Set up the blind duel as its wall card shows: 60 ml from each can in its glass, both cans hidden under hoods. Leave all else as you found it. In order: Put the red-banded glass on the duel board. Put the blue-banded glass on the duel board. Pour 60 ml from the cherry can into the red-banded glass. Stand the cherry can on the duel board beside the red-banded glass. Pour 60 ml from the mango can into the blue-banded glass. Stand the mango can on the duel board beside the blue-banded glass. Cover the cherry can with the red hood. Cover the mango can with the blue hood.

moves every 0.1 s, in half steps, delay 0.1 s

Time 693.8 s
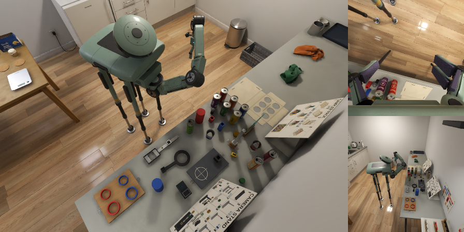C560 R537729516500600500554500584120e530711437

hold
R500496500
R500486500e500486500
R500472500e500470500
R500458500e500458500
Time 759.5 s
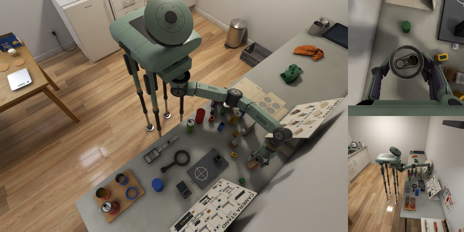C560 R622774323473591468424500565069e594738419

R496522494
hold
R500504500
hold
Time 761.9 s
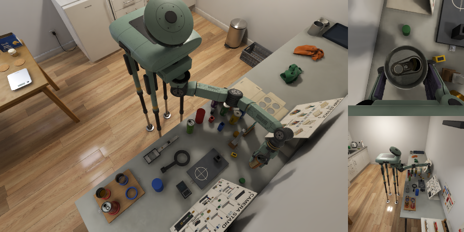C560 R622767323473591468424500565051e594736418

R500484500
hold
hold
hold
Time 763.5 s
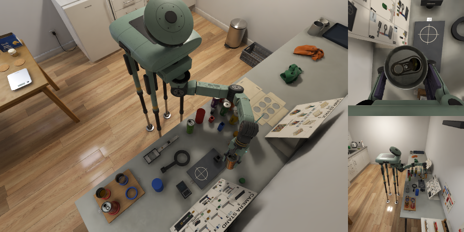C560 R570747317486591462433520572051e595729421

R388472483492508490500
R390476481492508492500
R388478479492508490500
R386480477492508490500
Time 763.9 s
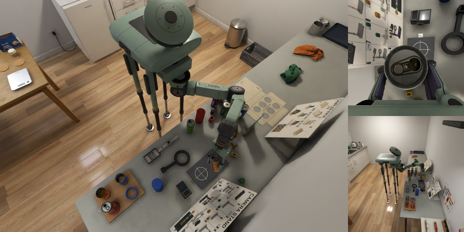C560 R547742313490590457439529574051e592723412

R386482475492508490500e471472434
R390486473492508490500e465474430
R388488471492508490500e459466430
R390488471492508490500e455464432
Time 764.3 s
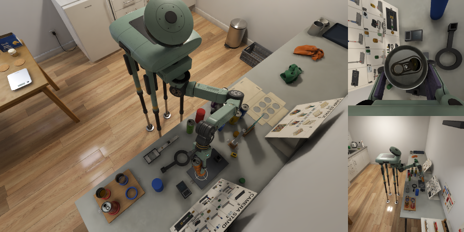C560 R526739308494588454445536575051e587718401

R388488471490508492500
R386488471490508492500
R390488473490506490500
R386488471490508490500
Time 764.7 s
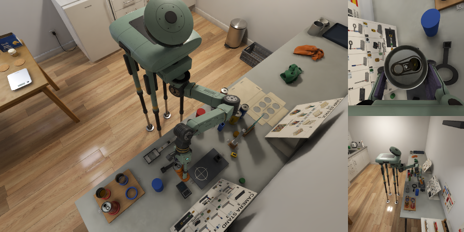C560 R503737302498586448452544576051e576710387

R390490471490508492500
R390490471490508492500
R390494473490508490500
R386502475490508490500e407486443
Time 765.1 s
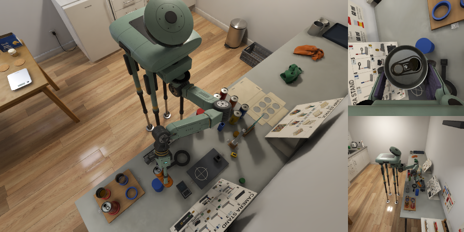C560 R477735295501582442461553575051e555702370

R388512477490508492500
R392522479490506492500
R394534481490508492500
R396546485490508492500
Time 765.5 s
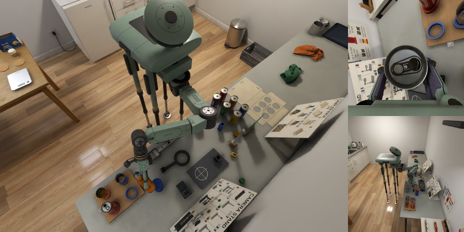C560 R456738290504578438467560573051e540701362

R402560489490508494500
R412568493490506494500
R424570497492504494500
R438568499494504496500
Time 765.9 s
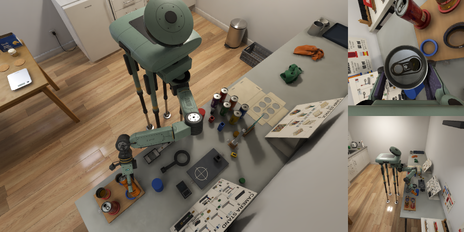C560 R435752288505573432474567570051e519706354

R458552500
R476536502498502498500
R490516502
hold
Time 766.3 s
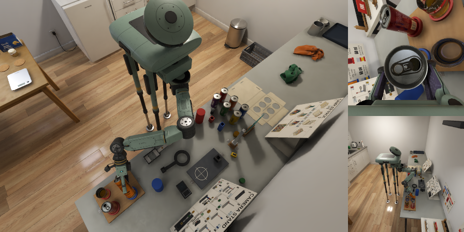C560 R428760288505572431476568569051e513709352

hold
hold
hold
R496496504492502494500
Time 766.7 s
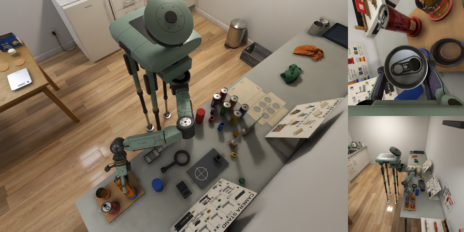C560 R428760288505572431476568569051e513710352

R494492506484502488500
R492492508476500482500
R494492508472500478500
R496498506470500476500
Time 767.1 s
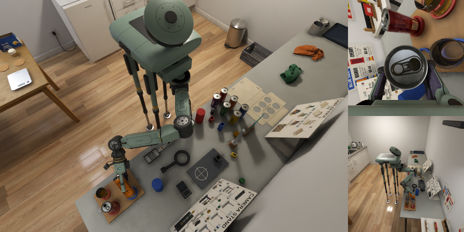C560 R427759289511562422484578560051e510708353

R498500502470500476500
R500500500470500476500
R500498502470500476500
R500494504470498476500
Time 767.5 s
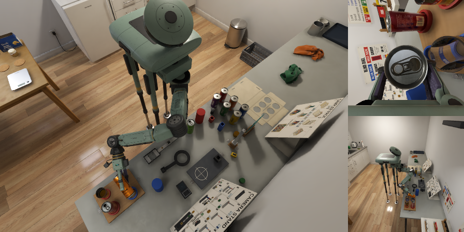C560 R427759290520541411499591542051e501706353

R498490504472498478500
R498490502480500484500
R500494500490500492500
R500496500496500498500
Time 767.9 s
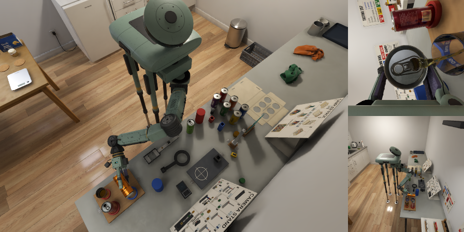C560 R427757290525522406512596526051e493706354

R500498500498500498500
R500498502498500498500
R500498502496500498500
R500498500496500498500
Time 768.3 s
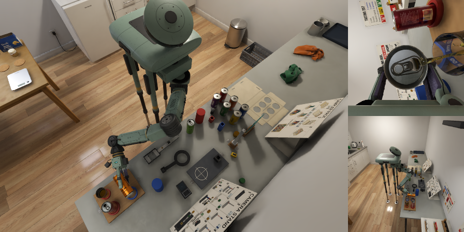C560 R427757290525520405513596524051e493706354

R498498500496500496500
hold
R500498502498500498500
R502498500496500498500
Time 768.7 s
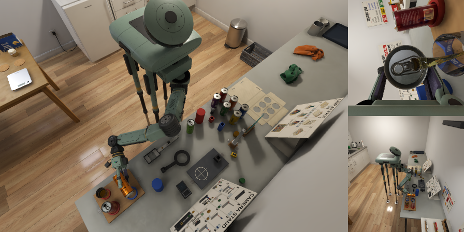C560 R426757290525518405515596522051e492706354

R500498500496500498500
R498498500496500498500
R498498502498500498500
R500498502498500496500
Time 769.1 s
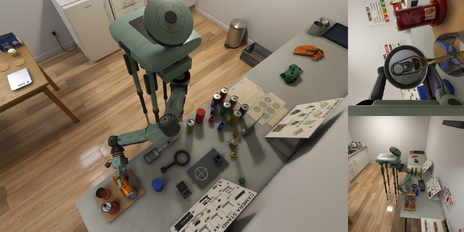C560 R426757291526515404517597519051e491706354

R500498502496500496500
hold
R498498500496500498500
hold
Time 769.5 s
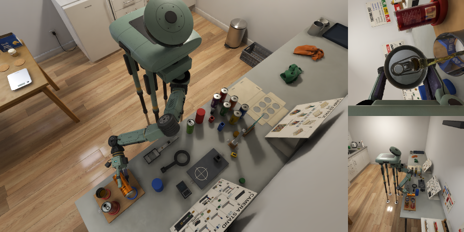C560 R426756291526512404519597518051e490706355

hold
R502504498510500508500
R504510496524500518500
R506514496532500524500
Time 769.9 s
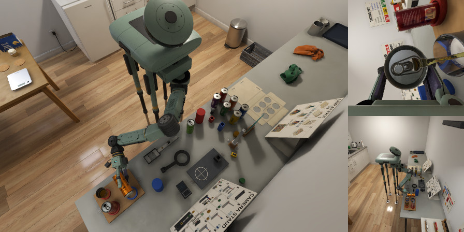C560 R426757291526517405516596521051e490706354

R504514496532500526500
R500508498530500526500
R500504498532500524500
R500500500528500522500
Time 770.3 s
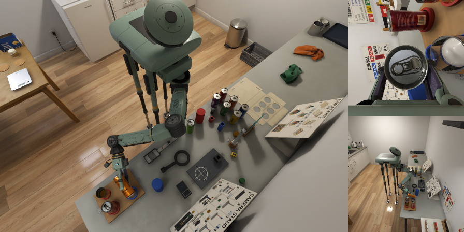C560 R427759290520542412498590543051e499706353

R500500500524500520500
R500500502518502514500
R500500502512502510500
hold
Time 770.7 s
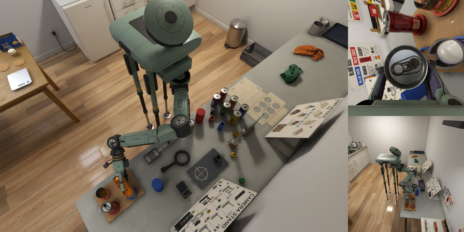C560 R427759290513559420486581557051e507707353

hold
hold
hold
hold
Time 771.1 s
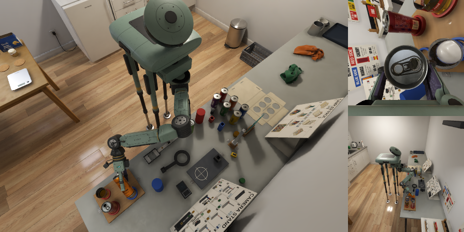C560 R427759290512559420486580558051e507707353

hold
hold
hold
hold
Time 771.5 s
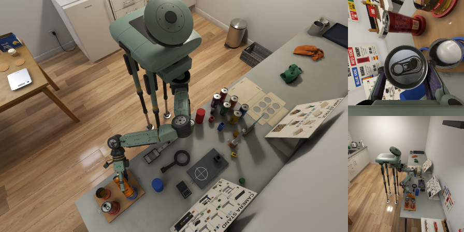C560 R427759290512559420486581558051e507707353

hold
hold
hold
hold
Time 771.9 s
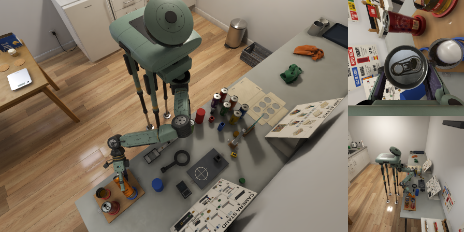C560 R427759290512559420486581558051e507707353

hold
R500500498506498504500
R502504496510498508500
R506506494518498514500
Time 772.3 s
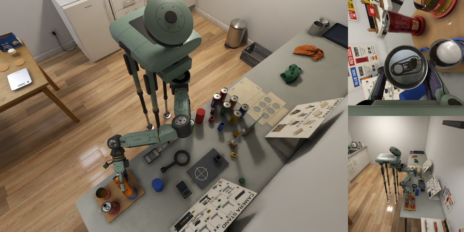C560 R427759290511562423483578560051e508708353

R508510492522498518500
R508510490526496520500
R508510490526496522500
R508510490528498524500
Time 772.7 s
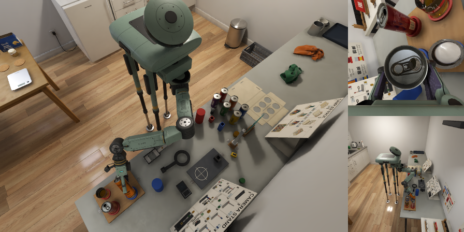C560 R428762288503576435471563572051e514711352

R508510490528498524500
R508510490528496526500
R508510490528496524500
R508510490528498524500
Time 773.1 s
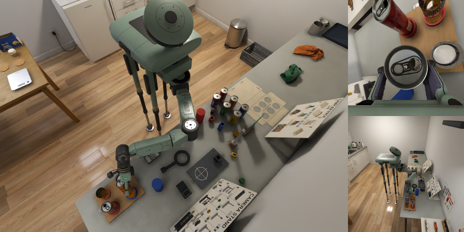C560 R430764286489587452460541582051e520717352

R508510488528496524500
R508510490526496526500
R508510490524496524500
R508508490524498522500
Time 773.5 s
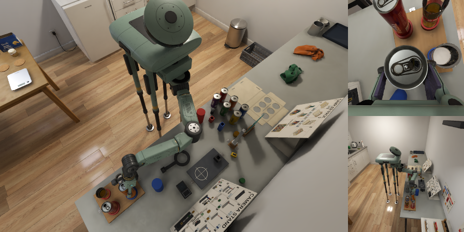C560 R432766284474591469452516586051e523724351

R504506492520498518500
R504506496514498514500
R502504498508498510500
R502500498504500504500
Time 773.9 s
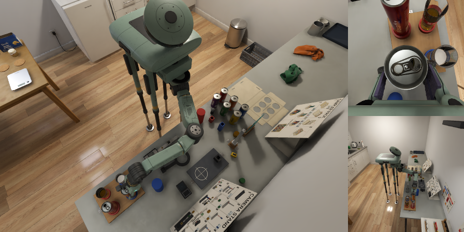C560 R433767283464591478451502587051e524728351

hold
hold
hold
hold
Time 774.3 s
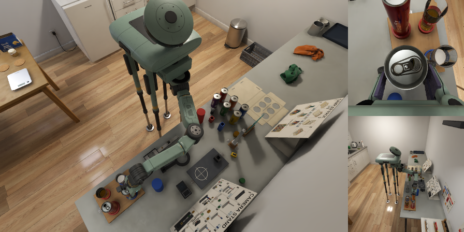C560 R433767282464591479451500587051e524729351

R496508502
R494514504
R496520504
R498520502
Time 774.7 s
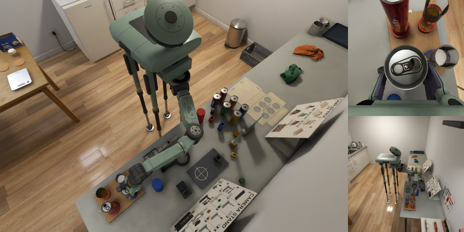C560 R432769283464591479451500587051e524729351

R500520502
R500516500
R502510500
hold
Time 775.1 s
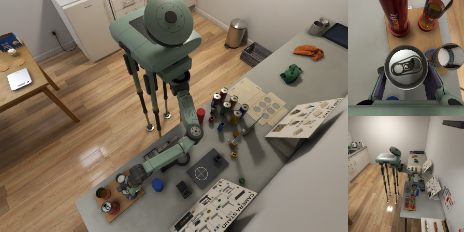C560 R432773283464591479451500587051e524731351

hold
hold
R500500500502500500521
hold
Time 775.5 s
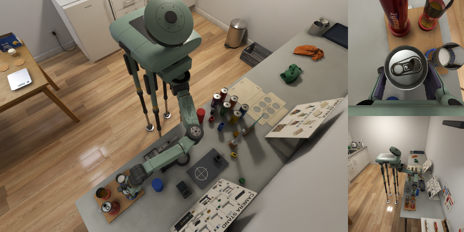C560 R432773283464591479451500587051e525731351

hold
hold
hold
hold
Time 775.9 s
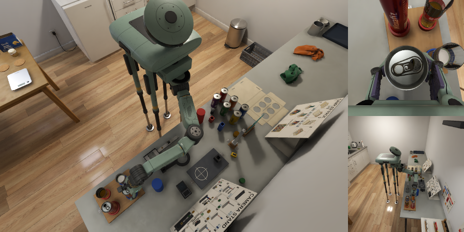C560 R432773283463591480451500587072e524732351

hold
hold
R504482502
R512462506
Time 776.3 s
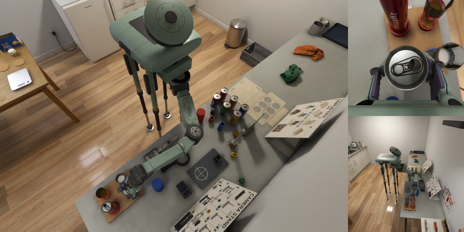C560 R432773283464591480451500587072e524731351

R522438510
R534428514500500502500e530476508
R554426522498502504500
R574440531498504504500
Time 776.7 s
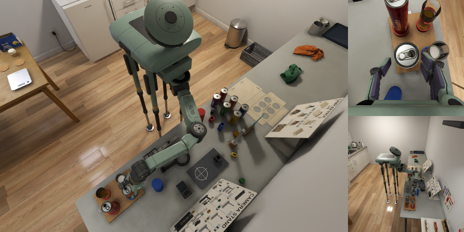C560 R438760286463590479451500587072e528727352

R590448535498506504500
R598456537498506504500
R604458537500506504500
R604460539500506506500
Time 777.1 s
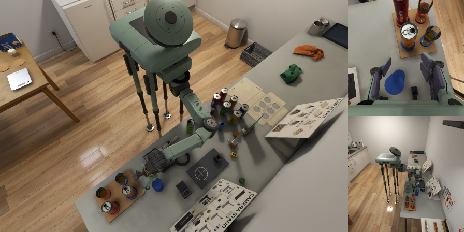C560 R459748294459589478454500589072e550724361

R602462539500506506500
R604460539498506504500e574512551
R600460537498506504500
R602460537500506506500
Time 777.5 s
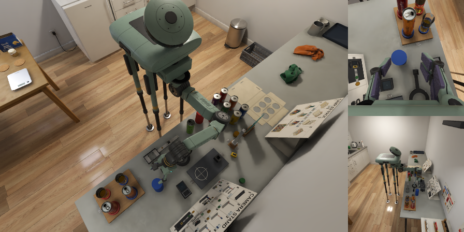C560 R477740301455587478457501590072e563726369

R604460537500508506500
R602460539500508504500
R600460539498506504500
R600460539498506506500
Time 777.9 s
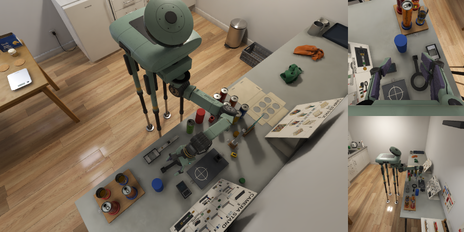C560 R498732310451585480462500592072e575727381

R600462543500506506500
R600462547500506506516
R598462551500506506500
R596464555500508506500e535488566
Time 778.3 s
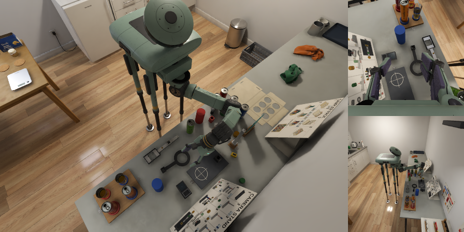C560 R519724319446582480465500594075e584729393

R593466561500508506500e537470580
R589466565498506506500e535464588
R581470571498506506500e529466590
R579472579498508506500e525468596
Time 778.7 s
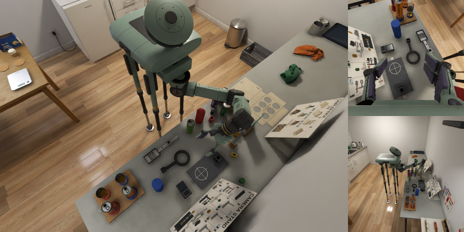C560 R538717332442579482470500595088e591725410

R571480587500508506500e519478594
R563486593500506506500e515490596
R553502598500506506500e511502602
R543516602500506506500e505506608
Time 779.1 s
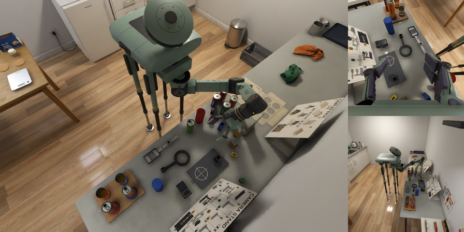C560 R553713354437576484475500597088e596721436

R529534604500506506500e499520612
R519544602500506504500e493532606
R509556600500506504500e485532612
R501562596500506504500e479540606
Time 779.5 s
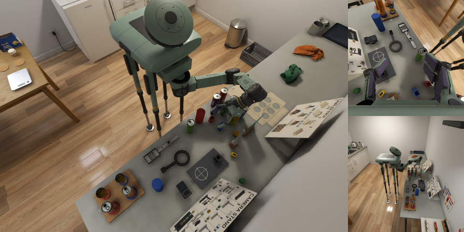C560 R558720373435574485478500598088e595724454

R493566592502506504500
R489574590502504504500e467558592
R487576588500504504500e455544602
R485574586500504502500e447528602
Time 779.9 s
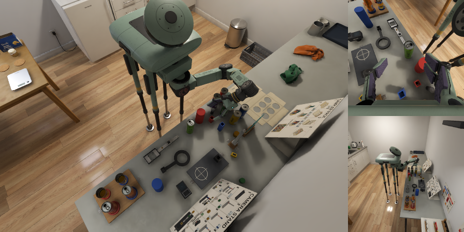C560 R556734392432572486480500598088e590735475

R485570580502504502500e445522592
R487560566502504502500e449512576
R492544550e457494558
R496526532e472496538
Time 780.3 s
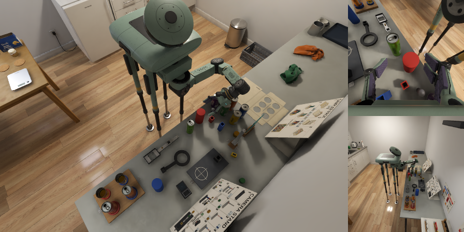C560 R553748407430570488483500599088e578740494

R498512514e488500516
R500506504e498500502
hold
hold
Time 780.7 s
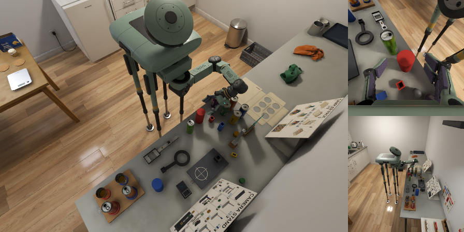C560 R552750410430571488483500599088e574740499

hold
R492516498500500500488
R484534498
R474554496
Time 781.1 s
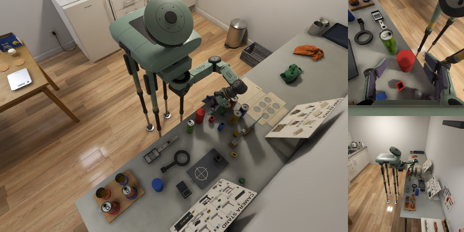C560 R551754410430571489483500599082e574742499

R470564496
R470562496e484538510
R476552496e486526508
R482540498
